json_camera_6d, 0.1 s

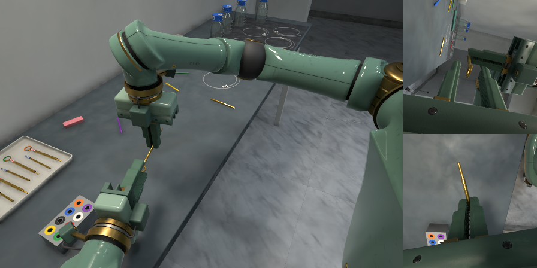R -106 16 561, 0 75 66, 98 15 -16, 4. L -123 75 507, 16 -65 74, -1 -75 -66, 28. Camera 517, 0 -75 -66
{"right": {"position": [-0.106, 0.016, 0.561], "rotation": [0.218, -0.647, 0.730, 0.976, 0.148, -0.161], "gripper": 0.004}, "left": {"position": [-0.123, 0.075, 0.507], "rotation": [-0.988, -0.097, 0.121, -0.006, -0.755, -0.656], "gripper": 0.028}}

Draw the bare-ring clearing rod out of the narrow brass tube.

{"right": {"position": [-0.106, 0.016, 0.561], "rotation": [0.218, -0.647, 0.731, 0.976, 0.148, -0.161], "gripper": 0.000}, "left": {"position": [-0.123, 0.076, 0.507], "rotation": [-0.988, -0.103, 0.116, 0.001, -0.753, -0.658], "gripper": 0.000}}
